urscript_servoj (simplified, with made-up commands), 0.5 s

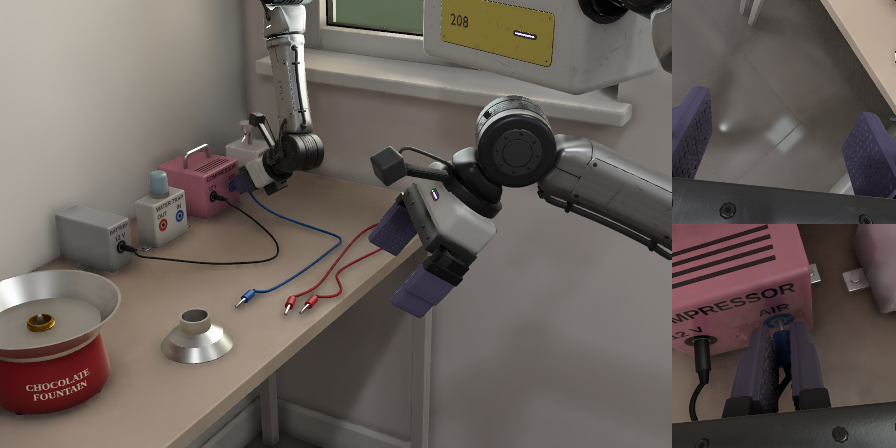R joints -17 78 -66 100 -13 -76 -14, 104 -645 58, 22 -81 -54, -96 -27 0, 12. L joints 23 50 -22 124 -120 77 19, 480 258 333, 46 -40 -79, -46 -87 18, 94. Torso joints 468. Base. Camera 1053 905 769, -55 -73 -41, -79 61 -2
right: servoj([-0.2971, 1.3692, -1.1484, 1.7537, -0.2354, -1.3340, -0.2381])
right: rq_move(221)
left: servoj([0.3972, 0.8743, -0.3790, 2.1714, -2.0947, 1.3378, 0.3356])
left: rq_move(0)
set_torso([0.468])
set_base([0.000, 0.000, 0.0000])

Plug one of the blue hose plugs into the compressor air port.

right: servoj([-0.2897, 1.3922, -1.1381, 1.7214, -0.2370, -1.3202, -0.2417])
right: rq_move(254)
set_base([0.000, 0.000, 0.0001])
